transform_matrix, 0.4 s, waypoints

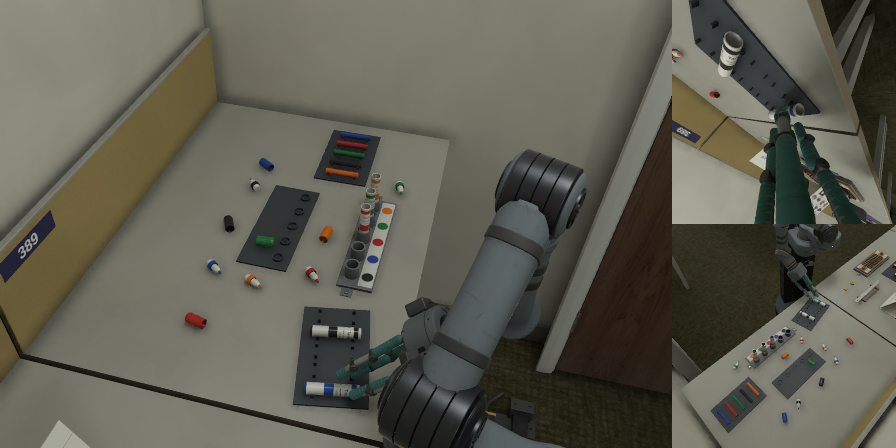R 408 -113 799, 60 42 -68, -56 -39 -74, 31. Base. Camera 71 421 1705, 44 -61 -66, -79 -61 3
matrix: 0.571 -0.556 0.604 0.408 -0.821 -0.386 0.421 -0.113 -0.001 -0.737 -0.676 0.799; gripper: 0.031
base: 0.000 0.000 0.000

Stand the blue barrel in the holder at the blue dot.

matrix: 0.563 -0.560 0.608 0.427 -0.827 -0.379 0.416 -0.100 -0.002 -0.736 -0.677 0.779; gripper: 0.022
